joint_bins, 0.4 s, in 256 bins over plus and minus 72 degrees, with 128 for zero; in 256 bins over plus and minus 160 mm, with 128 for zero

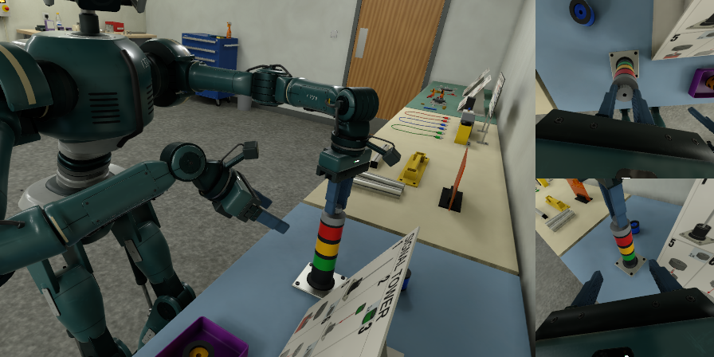R joints 55 37 -59 114 -131 56 22, 516 -20 197, 55 61 -57, 74 -68 -1, 81. L joints 92 5 -83 41 -94 97 -164, 612 78 205, 0 0 -100, -34 -94 0, 27. Torso joints 413. Base. Camera 753 -576 549, -38 83 -42, 89 46 10

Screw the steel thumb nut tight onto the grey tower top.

128 128 128 128 128 128 128 188 128 128 128 128 128 128 126 85 128 128 128 128
